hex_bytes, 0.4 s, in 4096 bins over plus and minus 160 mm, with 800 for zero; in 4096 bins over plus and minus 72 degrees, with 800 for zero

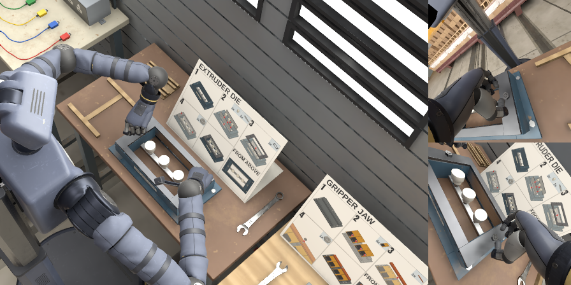R 33 1736 809, 0 100 0, 27 0 96, 15, tips 17 26 106, 17 68 107, 7 43 74, -10 40 66, -22 39 60. L -169 1729 1026, 0 100 0, 57 0 82, 16, tips 17 -25 107, 17 -69 108, 6 -43 74, -10 -40 66, -21 -39 60. Base. Camera 2677, 5 87 49, 100 -6 0

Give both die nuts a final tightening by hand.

80080E88B7FE7FE582D62800800800800800800800800800800800800800800800800800800800800800D59800800800800800800800800800800800800800800800800800800
